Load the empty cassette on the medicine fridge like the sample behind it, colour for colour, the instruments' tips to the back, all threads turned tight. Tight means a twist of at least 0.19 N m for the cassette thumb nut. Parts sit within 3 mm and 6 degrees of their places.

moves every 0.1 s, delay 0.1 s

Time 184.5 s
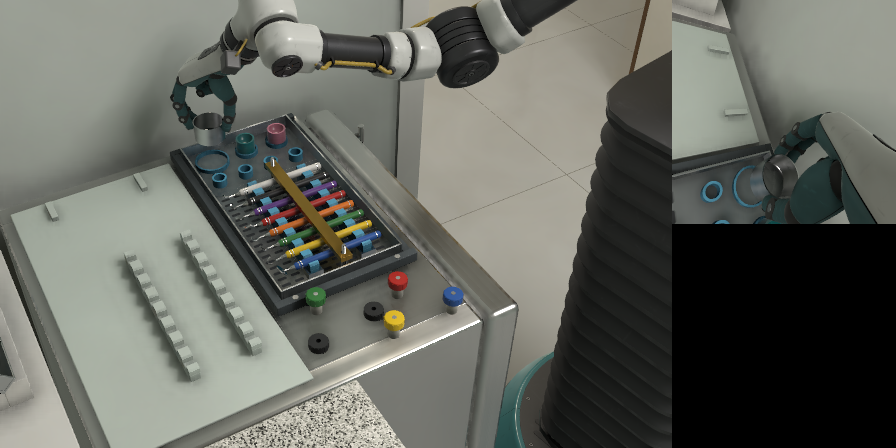C542 R447707537500600500404500527041t515518624i524574626m506575625r490543556l478541551e545683552

R500518500
R501513500
R501505499
R502500499
hold
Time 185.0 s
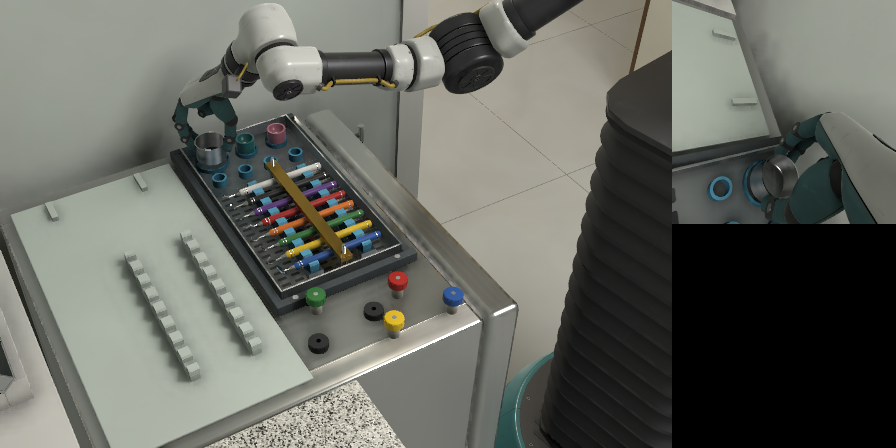C542 R446715537500600500404500527041t515518624i524574625m507574625r490543556l478541551e546685551

hold
R501501500
R501504500
R501505500
R501504500
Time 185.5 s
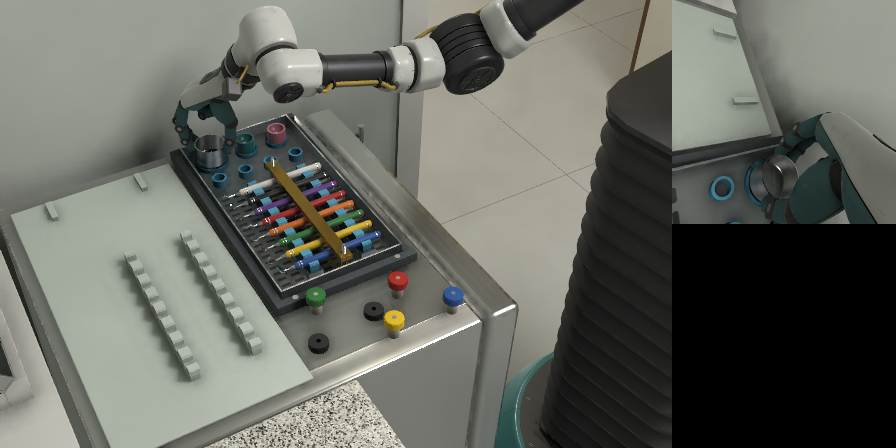C542 R446716537500600500404500527041t515518624i524574625m507574625r490543556l478541551e546685551

R502502500
hold
hold
R501498500
hold
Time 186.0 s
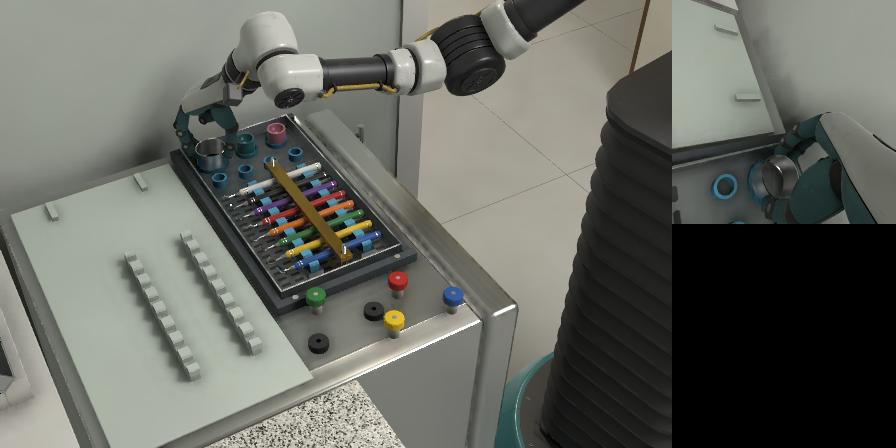C542 R446718537500600500404500527041t515518624i524574625m507574625r490543556l478541551e547685551

Rt501514498i499493499m500494499
Rt500505500i500498500m500498500
Rt500499500i500501500m500501500
Rt500497500i500503500m500503500
Rt500496500i500504500m500504500
hold
Rt500499500i500503500m500501500r500498502l500499501
Rm500501500
Rr500499502l500499501
